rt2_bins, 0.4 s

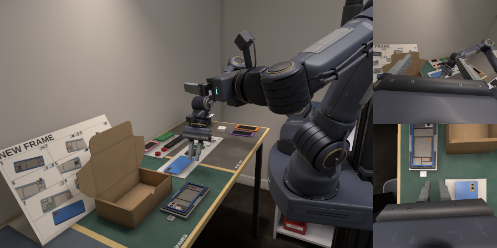R 468 31 96, 8 48 -87, 99 -16 0, 20. L 349 315 448, 69 -72 -7, -71 -70 10, 110. Camera 243 918 549, 26 -91 -32, -97 -26 -4

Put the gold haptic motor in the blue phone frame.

0 134 53 124 115 130 136 209 128 128 128 128 128 128 0
